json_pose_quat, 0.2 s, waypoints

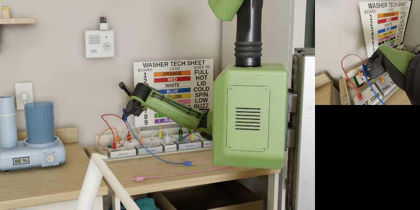R 554 -600 169, 64 -26 -73, -25 -96 12, 2, tips 15 34 124, 16 58 125, 7 44 66, -10 42 59. Base. Camera 26 1054 542, 23 -96 -19, -97 -23 -1
{"arm": {"position": [0.554, -0.600, 0.169], "rotation": [0.102, 0.924, -0.095, 0.355], "gripper": 0.002, "thumb": [0.015, 0.034, 0.124], "index": [0.016, 0.058, 0.125], "middle": [0.007, 0.044, 0.066], "ring": [-0.010, 0.042, 0.059]}, "base": [0.000, 0.000, 0.000]}

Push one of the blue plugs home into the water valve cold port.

{"arm": {"position": [0.544, -0.606, 0.154], "rotation": [0.082, 0.918, -0.172, 0.347], "gripper": 0.000, "thumb": [0.016, 0.039, 0.123], "index": [0.017, 0.052, 0.125]}}
